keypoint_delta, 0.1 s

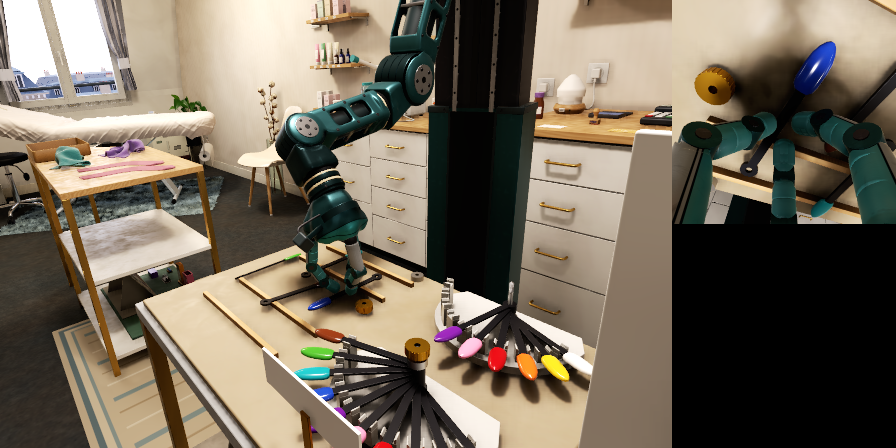R -7 343 631, 8 100 5, -53 0 85, 15, tips 0 -16 152, 14 8 153, -14 8 152. Base. Camera 377, -2 35 93, 100 6 0

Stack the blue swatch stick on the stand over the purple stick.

R500500500496500505503500494t500505500i495497500m504498500 B500500500
